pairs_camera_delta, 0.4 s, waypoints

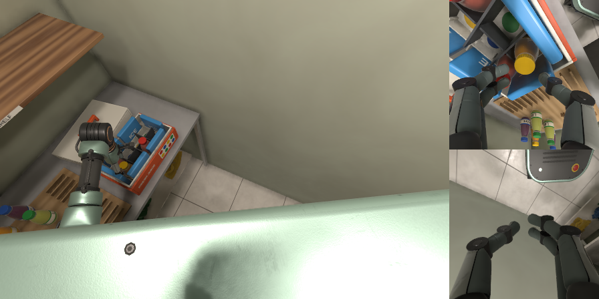R 224 286 787, -2 31 95, -99 9 -5, 12, tips 0 -15 146, 12 14 147, -12 14 147. L -430 56 784, -20 44 88, 35 87 -35, 44, tips 0 31 145, 12 -30 146, -12 -30 147. Base. Camera 1668, 0 -44 -90

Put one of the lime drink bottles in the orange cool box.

R: position x=-1 y=+0 z=+0 grip=+1 thumb thumb_x=+0 thumb_y=+0 thumb_z=+0 index index_x=+0 index_y=+0 index_z=+0 middle middle_x=+0 middle_y=+0 middle_z=+0 | L: position x=-114 y=+38 z=-22 rotation rx=+11.6 ry=-4.8 rz=-23.4 grip=+2 thumb thumb_x=+0 thumb_y=+1 thumb_z=+0 index index_x=+0 index_y=+0 index_z=+0 middle middle_x=+0 middle_y=-1 middle_z=+0 | base forward=+0 left=+0 turn_left=+0.0
